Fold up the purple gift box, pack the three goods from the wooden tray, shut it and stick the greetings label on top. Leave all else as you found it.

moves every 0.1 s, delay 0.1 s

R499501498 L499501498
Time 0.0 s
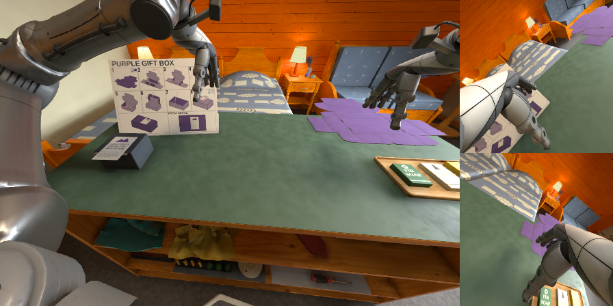C540 R595546343501600500526500597103t509490633i525612635m507613635r489613631e641533257 L482537362499600501475500403104t509510633i525388635m506387635r489387631e392519321 E515539

R499498499 L500498498
R499495498e495502514 L500495498e510503510
R499491498e495497513 L500491498e510498510
R499486498e495492513 L500486498e510493509
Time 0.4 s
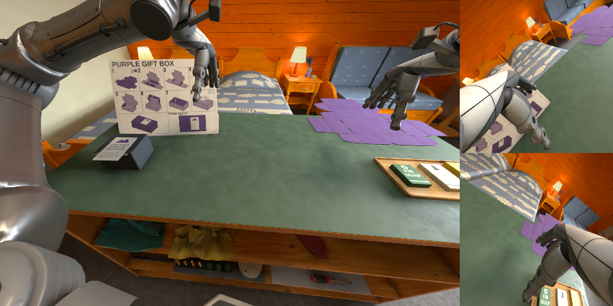C540 R595546343501600499526500597103t509490633i525612635m507613635r489613631e641534257 L482537362499600500475500403104t509510633i525388635m506387635r489387631e392520321 E515539

R499482498e495489514 L499482498e510490509
R499478499e494485514 L499478498e510486510
R499474499e494482514 L500474498e511484510
R499473498e493482515 L500473498e512484510
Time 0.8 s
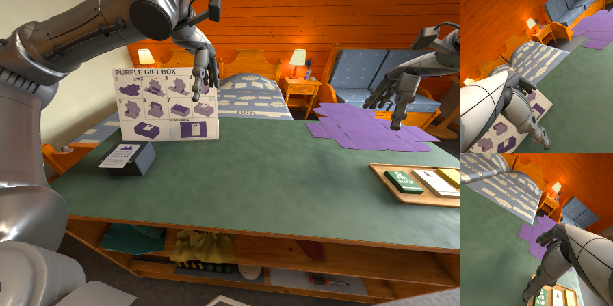C540 R595546343501600499526500597103t509490633i525612635m507613635r489613631e641534256 L482537362499600500475500403104t509510633i525388635m506387635r489387631e392521321 E515539

R499475498e494484515 L500475498e511485510
R499476499e494484515 L500476498e511485510
R499478499e494484515 L500478498e511486510
R499479498e494485514 L500479497e510487510
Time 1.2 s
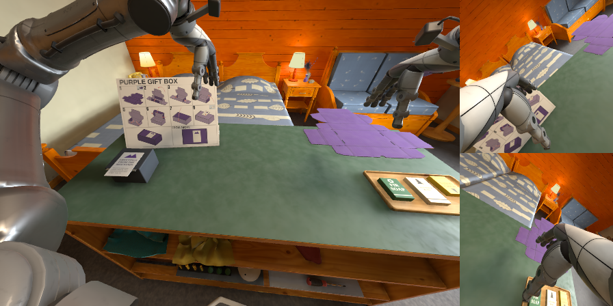C540 R595545343501600499526500597103t509490633i525612635m507613635r489613631e640533256 L482535362499600501475500403104t509510633i525388635m506387635r489387631e392520321 E515539

R499479498e494486514 L500479497e510487510
R499479498e494486515 L500479498e511487510
R499479498e494486515 L500479498e511488510
R499482499e494488515 L499482498e510489510
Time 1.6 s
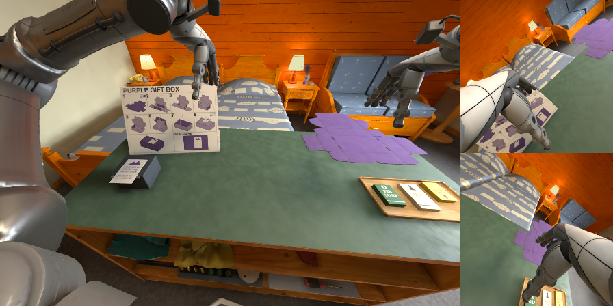C540 R595544342501600499526500597103t509490633i525612635m507613635r489613631e640533256 L482535362499600500475500403104t509510633i525388635m506387635r489387631e392520321 E515539

R499480499e494487516 L499480498e511489511
R499479498e494486516 L500479498e511487511
R499477498e494484515 L500477498e511485511
R499477498e494483515 L500477497e511485510
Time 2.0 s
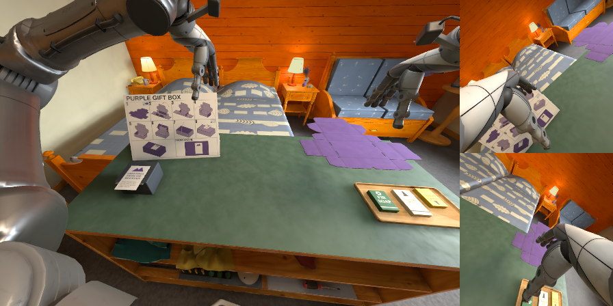C540 R595545342501600499526500597103t509490633i525612635m507613635r489613631e640533256 L482536361499600500475500403104t509510633i525388635m506387635r489387631e392520320 E515539

R499478498e494484516 L500478497e511486510
R499478498e494485516 L500478498e512487511
R499477499e494485516 L500477498e512486511
R499477499e493484516 L500477498e511486511
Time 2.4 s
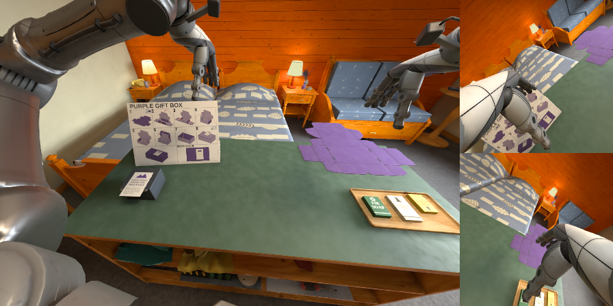C540 R595545342501600499526500597103t509490633i525612635m507613635r489613631e640533255 L482535361499600501475500403104t509510633i525388635m506387635r489387631e392520320 E515539

R498479498e494485516 L499478498e511487511
R498478498e494485516 L499478498e511486511
R499476498e493484516 L500477497e512485511
R499477498e493485517 L500477497e512486511
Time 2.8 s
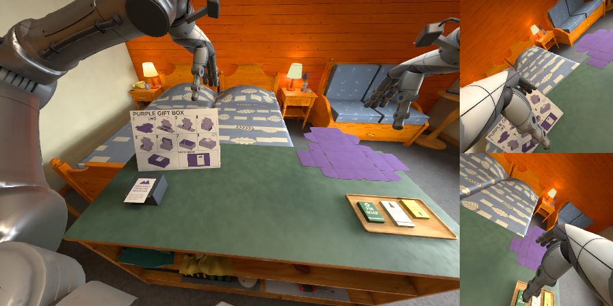C540 R595545342501600500526500597103t509490633i525612635m507613635r489613631e640533255 L481536361499600500475500403104t509510633i525388635m506387635r489387631e391520320 E515539

R499477498e493485517 L500477498e512486511
R499478499e493485517 L500478498e512487511
R499480498e494486516 L500480498e512488512
R499483498e495488516 L500483497e511489512
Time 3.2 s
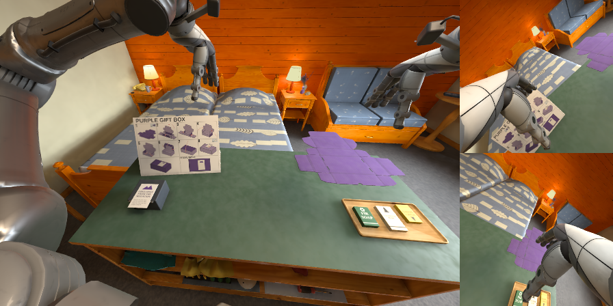C540 R595545342501600499526500597103t509490633i525612635m507613635r489613631e640533255 L481535361499600501475500403104t509510633i525388635m506387635r489387631e391519319 E515539

R499487498e495491516 L500487497e511493512
R498492498e494497516 L500492497e511499511
L499496498
hold
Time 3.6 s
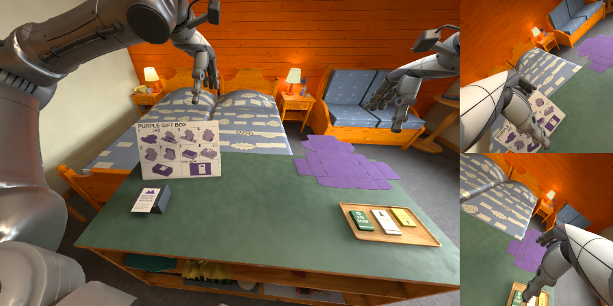C540 R595547341501600499526500597103t509490633i525612635m507613635r489613631e641533254 L481538361499600501475500403104t509510633i525388635m506387635r489387631e391520319 E515539

R499499499 L500498498
hold
hold
hold
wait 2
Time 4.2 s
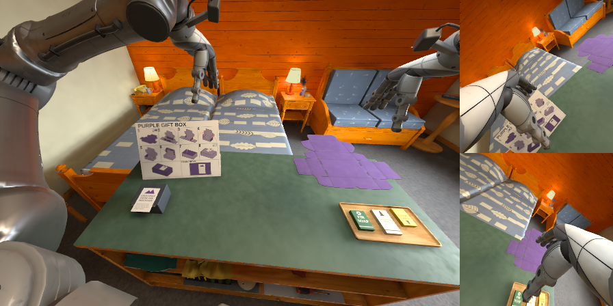C540 R595546341501600499526500597103t509490633i525612635m507613635r489613631e641532254 L481537361499600501475500403104t509510633i525388635m506387635r489387631e391519319 E515539

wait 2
E498500
E481501
E452501
E417502
E390503
E379504
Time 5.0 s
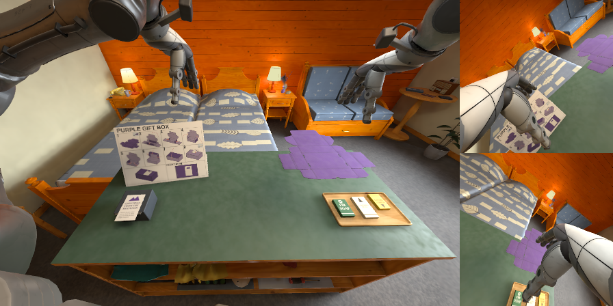C541 R577546355501600500511500599103t509490633i525612635m507613635r489613631e635532275 L462537357499600500490500400104t509510633i525388635m506387635r489387631e378519302 E506539

E388504
E416503
hold
hold
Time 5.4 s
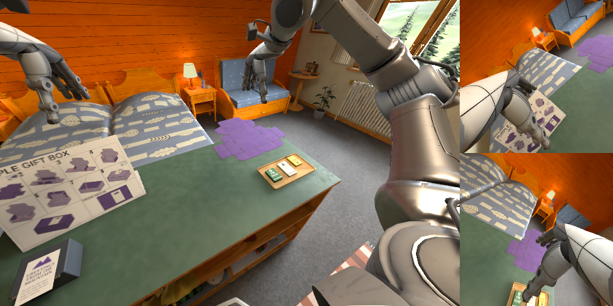C541 R511546377501600500465500594103t509490633i525612635m507613635r489613631e599532332 L408537326499600500536500407104t509510633i525388635m506387635r489387631e358519240 E479540

hold
hold
hold
hold
hold
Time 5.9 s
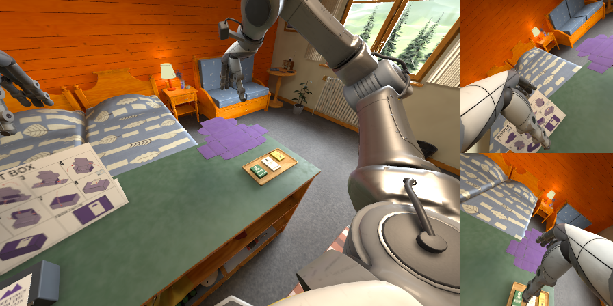C542 R500546377501600500458500591103t509490633i525612635m507613635r489613631e591532340 L401537319499600500543500410104t509510633i525388635m506387635r489387631e358519229 E475540

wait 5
E506502
E527513
E556527
E582540
E590543
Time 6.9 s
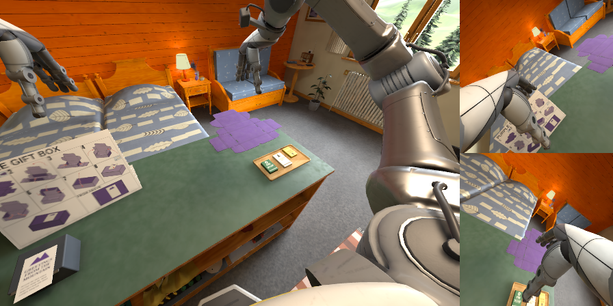C545 R519545376501600500469500595103t509490633i525612635m507613635r489613631e604531328 L413535331499600500531500405104t509510633i525388635m506387635r489387631e359517247 E482544

E574536
hold
hold
hold
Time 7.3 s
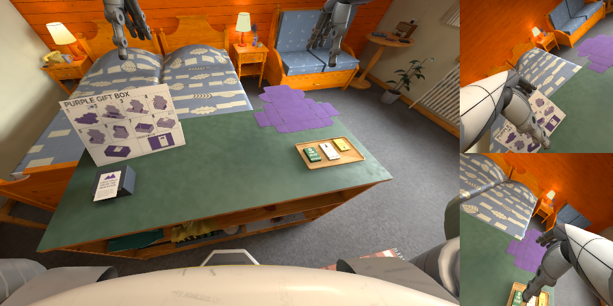C553 R560542366501600500498500600103t509490633i525612635m507613635r489613631e628528295 L446533353499600500503500400104t509510633i525388635m506387635r489387631e370515288 E499552

hold
hold
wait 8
Li498500500m499514500r500505501
Li495500500m498542489r499529498
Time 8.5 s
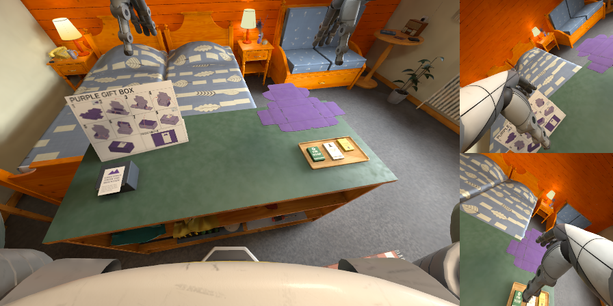C554 R562542365501600500499500600103t509490633i525612635m507613635r489613631e629528293 L447532354499600500501500400104t509510633i525388635m506388635r489387631e371515290 E500552

Li493500500m500559463r499563474
Li494500500m501545449r500560447
Lm502520461r505532450
Lr501507472
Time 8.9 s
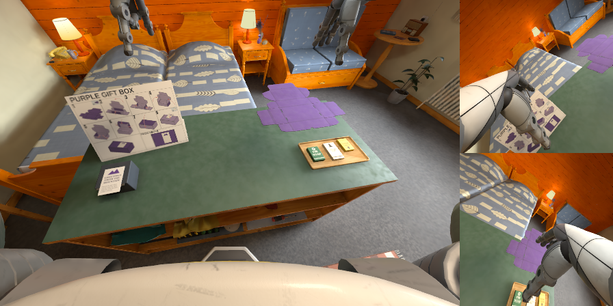C554 R562542365501600500499500600103t509490633i525612635m507613635r489613631e629528293 L447532354499600500501500400074t509510633i517388634m506451590r489456591e371515290 E500552

Lm500501495
Lr500499495
Lr500499496
Ri499500500m500497500
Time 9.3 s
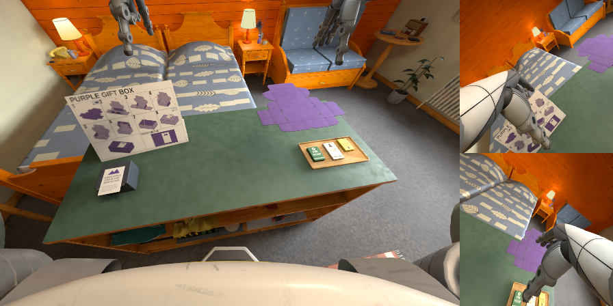C554 R562542365501600500499500600103t509490633i525612635m507613635r489613631e629528293 L447532354499600500501500400073t509510633i517388634m506453581r489457573e371515290 E500552

Ri497500500m499479497r499486501
Ri494500500m499449481r499458493
Ri493500499m500443455r500436464
Rm501463452r501451446
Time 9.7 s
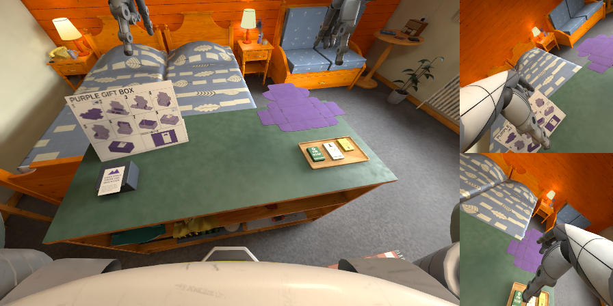C554 R562542365501600500499500600085t509490633i520612635m506571623r488579628e629528293 L447532354499600500501500400073t509510633i517388634m506453581r489457572e371515290 E500552

Rm501487468r502478456
hold
Rr501499493
Rm500500499r500500495
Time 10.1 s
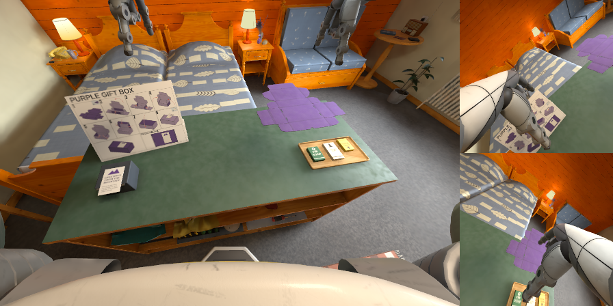C554 R562542365501600500499500600073t509490633i517612634m506547581r489543576e629528293 L447532354499600500501500400073t509510633i517388634m506453581r489457572e371515290 E500552

hold
B500495501
B501487503
B503478505
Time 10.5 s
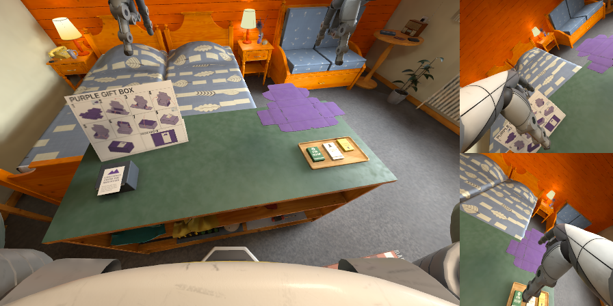C554 R562542365501600500499500600073t509490633i517612634m506547580r489543572e630528293 L447533354499600500501500400073t509510633i517388634m506453581r489457572e371515290 E500552

B504469507
B504461508
L505499498 B505454510
B506447511
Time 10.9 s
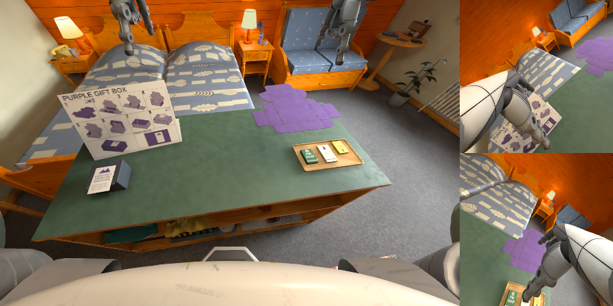C554 R562542365501600500499500600073t509490633i517612634m506547580r489543572e628528292 L448533354499600500501500400073t509510633i517388634m506453581r489457572e370515291 E500552

B506441513
B507437514
B507433515
B508431515
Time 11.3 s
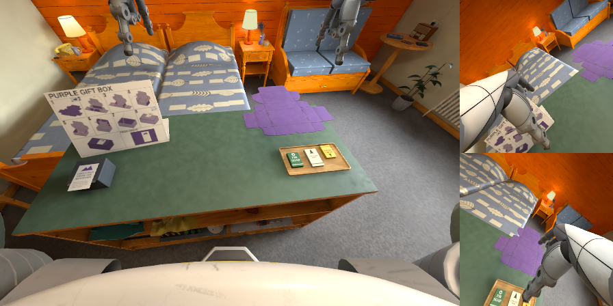C554 R562542365501600500499500600073t509490633i517612634m506547580r489543572e626528292 L447532354499600500501500400073t509510633i517388634m506453581r489457572e368515291 E500552

B508429515
B508429515
B508430515
B508432515
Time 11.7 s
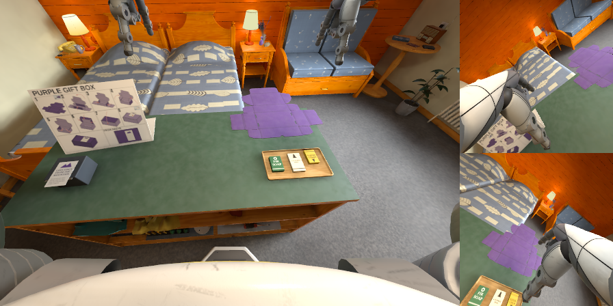C554 R562542365501600500499500600073t509490633i517612634m506547580r489543572e626528292 L447533354499600500501500400073t509510633i517388634m506453581r489457572e367515291 E500552

B507436514
B506441513
B506447511
B505453510
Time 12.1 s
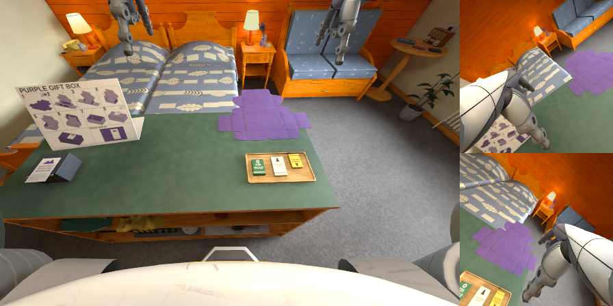C554 R562542365501600500499500600073t509490633i517612634m506547580r489543572e626528292 L447532354498600500501500400073t509510633i517388634m506453581r489457572e367515290 E500552

B504460509
B503468507
B503476505
B502485503
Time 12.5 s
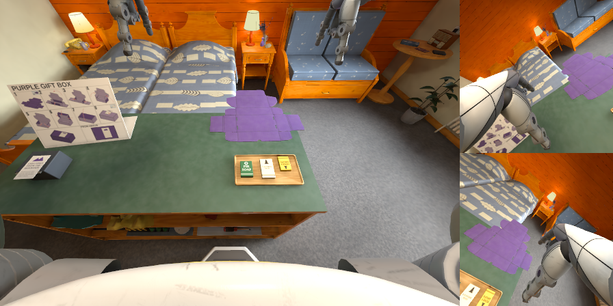C554 R562542365501600500499500600073t509490633i517612634m506547580r489543572e627528293 L447532354498600500501500400073t509510633i517388634m506453581r489457572e369515290 E500552

hold
hold
hold
hold
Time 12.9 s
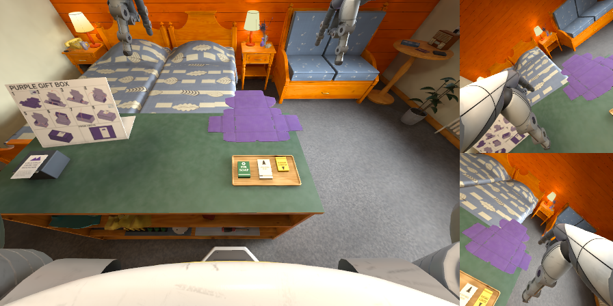C554 R562542365501600500499500600073t509490633i517612634m506547580r489543572e629528293 L447533354498600500501500400073t509510633i517388634m506453581r489457572e370515290 E500552

hold
hold
hold
hold
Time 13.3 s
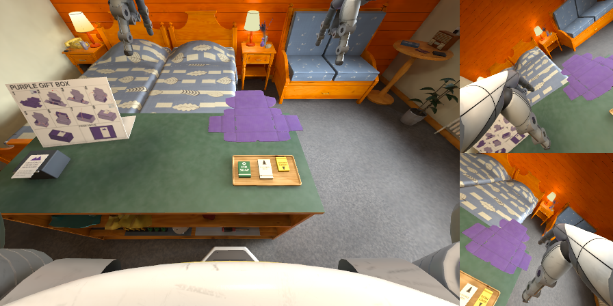C554 R562542365501600500499500600073t509490633i517612634m506547580r489543572e629528293 L447532354498600500501500400073t509510633i517388634m506453581r489457572e371515290 E500552

hold
R499501497500500500500 L498502497500500500500
hold
R500501498
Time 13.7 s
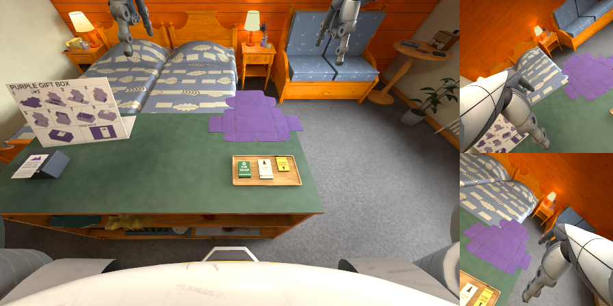C554 R562542365501600500499500600073t509490633i517612634m506547580r489543572e629528293 L447533354498600500501500400073t509510633i517388634m506453581r489457572e371515290 E500552

L501499498
hold
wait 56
R498500498500500501500
R493503498499499503500
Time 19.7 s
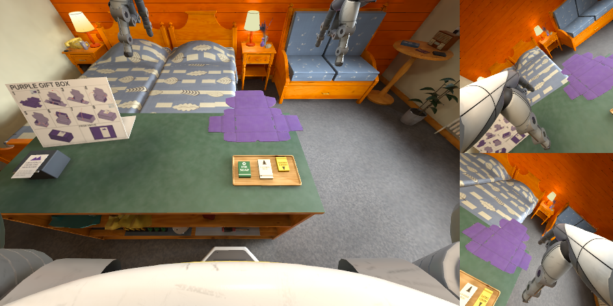C554 R562542365501600499500501600073t509490633i517612634m506547580r489543572e629528293 L447533354498600500501500400073t509510633i517388634m506453581r489457572e371515290 E500552

R486507498497499507500e489510516
R479511497496499512500e488509516
R473513496494499516500e489512516
R467515495492500520500e488516518
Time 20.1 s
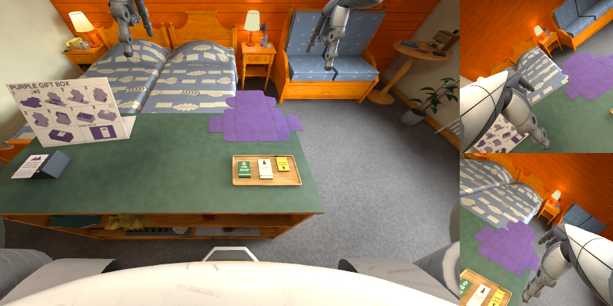C554 R555546364490599495498505600073t509490633i517612634m506547580r489543572e629529293 L447533354498600500501500400073t509510633i517388634m506453581r489457572e371515290 E500552

R462515495489501525500e488518518
R457513495486503530500e488520518
R455509496483506534500e488522518
R454505498480510537500e487525519
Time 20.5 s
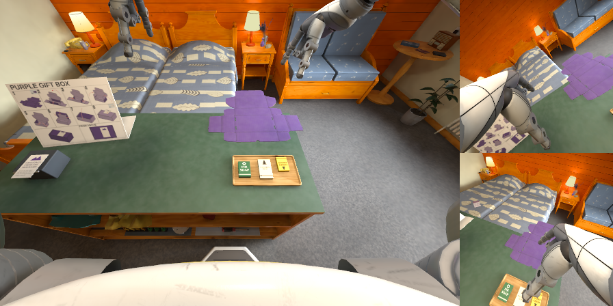C554 R538551362455587479496522598073t509490633i517612634m506547580r489543572e628533295 L447533354498600500501500400073t509510633i517388634m506453581r489457572e371515290 E500552

R457500503476514540500e486525519
R462495511471518543500e487528518
R471493523466523544500e487531518
R483496536462528544500e486532518
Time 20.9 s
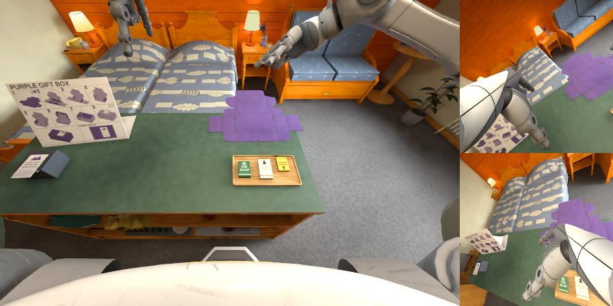C554 R519549365413539469494554584073t509490633i517612634m506547580r489543572e628539297 L447533354498600500501500400073t509510633i517388634m506453581r489457572e371515290 E500552

R496506549459532543500e486532518
R509522558458535541500e485534517
R522545564456538536500e484535516
R534570564455541531500e483534516
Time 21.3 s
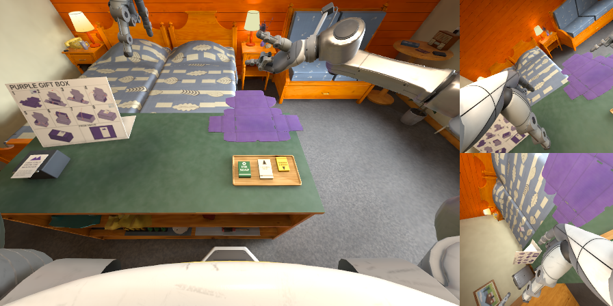C554 R517551388404475509482587545073t509490633i517612634m506547580r489543572e627547298 L447533354498600500501500400073t509510633i517388634m506453581r489457572e371515290 E500552

R548595561454544527500e482533516
R564609558452550525500
R578601559451558530500
R580569559457563538500
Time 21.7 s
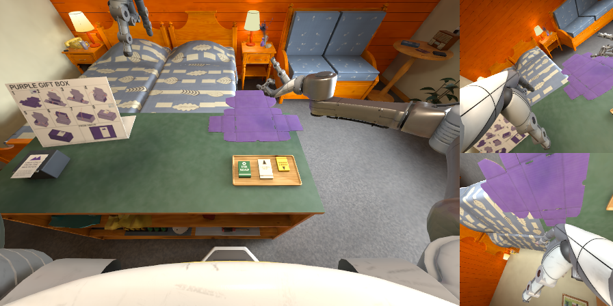C554 R541588417446475580460592501073t509490633i517612634m506547580r489543572e626557299 L447533354498600500501500400073t509510633i517388634m506453581r489457572e371515290 E500552

R570533553466562544500
R558511543474558548500e454518533
R549506530479555550500e451516534
R542511518482553550500e449516533
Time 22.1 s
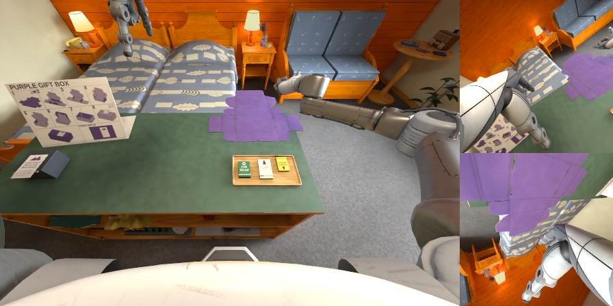C554 R572602440529512595417552519073t509490633i517612634m506547580r489543572e618566304 L447533354498600500501500400073t509510633i517388634m506453581r489457572e371515290 E500552

R530519505484549550500e450517530
R518524497485546548500e449517527
R507528490486542545500e449517526
R494529485486539542500e448514525
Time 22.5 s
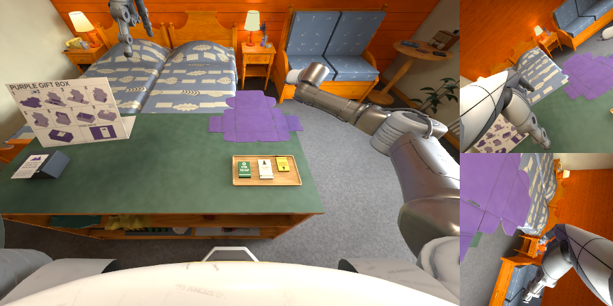C554 R587612442556564553429505570073t509490633i517612634m506547580r489543572e609572310 L447533354498600500501500400073t509510633i517388634m506453581r489457572e370515290 E500552

R484528482487535539500e449511524
R475526480488531535500e449510523
R468523479489527531500e450509521
R463518480490522527500e451505521
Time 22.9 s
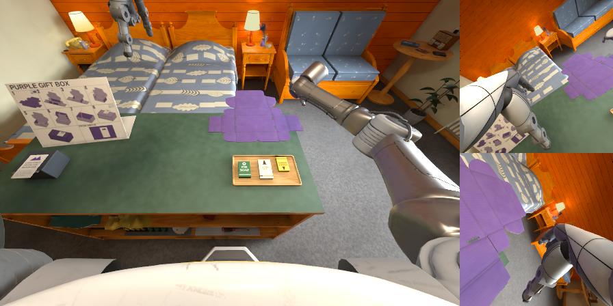C554 R588626435532594512478495597073t509490633i517612634m506547580r489543572e602577313 L447533354498600500501500400073t509510633i517388634m506453581r489457572e371515290 E500552

R460512482492517523500e454501521
R459506484494511518500
R458502487496506514500
R459497489497502510500
